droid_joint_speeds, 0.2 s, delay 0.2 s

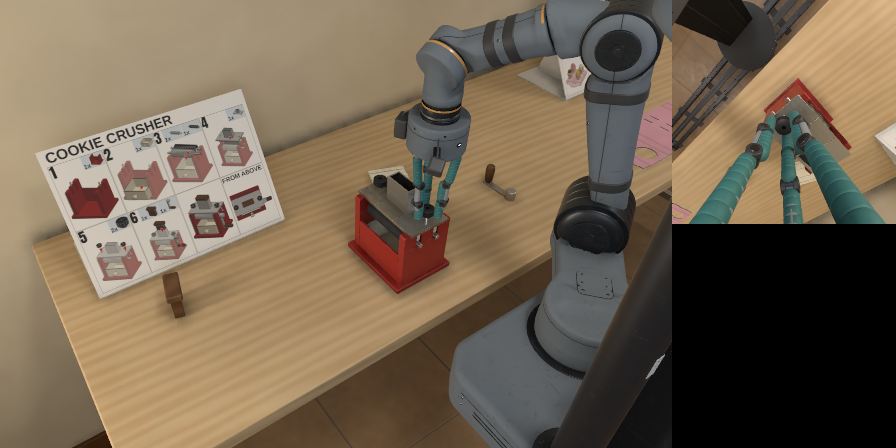R joints 49 -78 2 115 -21 73 8, 399 11 182, 1 0 -100, -1 100 0, 25. Torso joints 770. Base. Camera -187 591 872, 62 -40 -67, -55 -83 -1

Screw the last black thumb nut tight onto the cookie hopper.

[0.01, -0.01, 0.04, 0.06, 0.04, -0.12, 0.05, 0.87, 0.000, 0.000, 0.000, 0.00]
